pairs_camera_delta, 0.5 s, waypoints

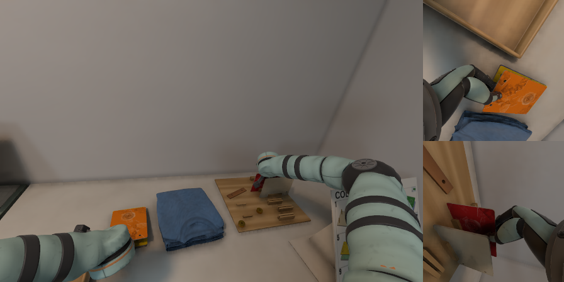R 245 149 814, 50 63 59, -31 -51 80, 0, tips 13 32 105, 17 46 106, 3 45 106. L -239 278 524, -13 -10 99, 16 -98 -8, 0, tips 12 -32 104, 17 -43 105, 4 -41 105. Base. Head -40 15. Camera 546, 15 -89 -43

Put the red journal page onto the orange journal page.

R: position x=+0 y=+0 z=+0 grip=-1 thumb thumb_x=+2 thumb_y=+15 thumb_z=-6 index index_x=-1 index_y=-9 index_z=-5 middle middle_x=+1 middle_y=-6 middle_z=-4 | L: position x=-3 y=+8 z=+3 rotation rx=-7.5 ry=+0.2 rz=-3.0 thumb thumb_x=+0 thumb_y=-12 thumb_z=-4 index index_x=+0 index_y=+7 index_z=-3 middle middle_x=+0 middle_y=+5 middle_z=-3 | base forward=+0 left=+0 turn_left=+0.0 | head pan=+0.1 tilt=+0.0
